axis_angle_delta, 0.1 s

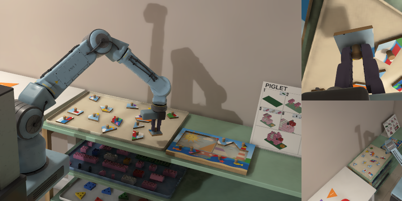R 552 -318 74, 0 1 -100, -66 75 1, 13. Base. Camera -911 -811 859, 86 31 -39, 37 -93 7

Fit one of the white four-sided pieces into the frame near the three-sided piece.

position: 0.2 -1.1 0.2; rotation: 0.00 0.00 1.00 13.5; gripper: 1.0
base: 0.0 0.0 0.0
